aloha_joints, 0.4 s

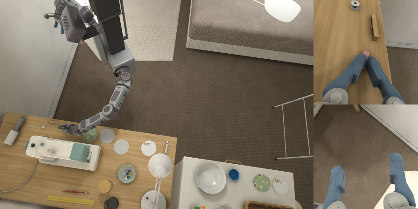R joints 170 -13 -75 113 -80 -47 164, 289 -351 286, 45 18 -87, 29 -96 -5, 72. L joints 96 46 58 64 8 -32 88, 588 255 29, 55 -62 -56, -74 -67 0, 0. Torso joints 393. Base. Camera 229 917 1570, -20 -29 -93, -87 49 3
[1.682, 0.808, 1.014, 1.124, 0.132, -0.552, 1.533, 0.00, 2.960, -0.230, -1.310, 1.978, -1.401, -0.820, 2.859, 1.00, 0.393, 0.000, 0.000, 0.000]

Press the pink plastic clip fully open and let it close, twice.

[1.689, 0.809, 1.013, 1.126, 0.137, -0.553, 1.534, 0.00, 2.960, -0.230, -1.310, 1.978, -1.401, -0.819, 2.858, 1.00, 0.394, 0.000, 0.000, 0.000]
